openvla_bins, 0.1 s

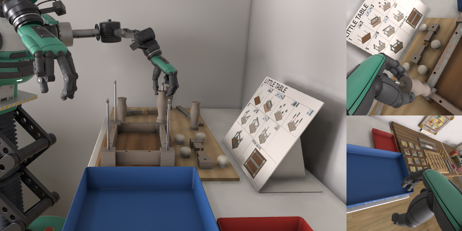R -250 -55 717, -5 96 28, 82 19 -53, 60, tips 15 9 124, 23 84 126, 6 84 125, -10 40 66, -22 39 60. L -36 -86 1265, -9 95 29, -90 -20 38, 31, tips 15 -20 126, 20 -67 125, 4 -65 125, -10 -40 66, -22 -39 60. Base. Camera 459, 4 -96 -27

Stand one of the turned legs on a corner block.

128 128 128 128 128 128 160 128 128 128 128 128 128 128 128 128 128 128 128 128 128 128 129 118 126 128 128 128 113 128 131 128 129 124 128 128 124 128 128 128 128 128 128 128 128 128 128
